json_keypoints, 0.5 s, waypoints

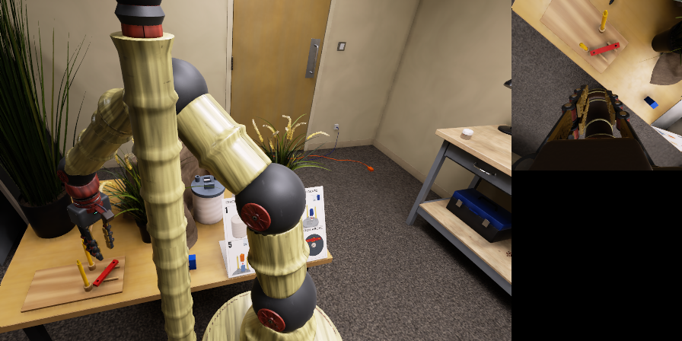R 343 473 249, 0 -1 -100, 81 -58 1, 33. Base. Camera -303 134 943, 83 -13 -54, -11 -99 7
{"arm": {"points": [342.7, 473.7, 368.6, 321.7, 488.0, 248.5, 364.4, 457.3, 248.9]}, "base": [0.0, 0.0, 0.000]}

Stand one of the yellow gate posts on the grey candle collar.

{"arm": {"points": [376.2, 574.4, 310.4, 358.1, 592.8, 190.3, 395.6, 556.0, 190.5]}}
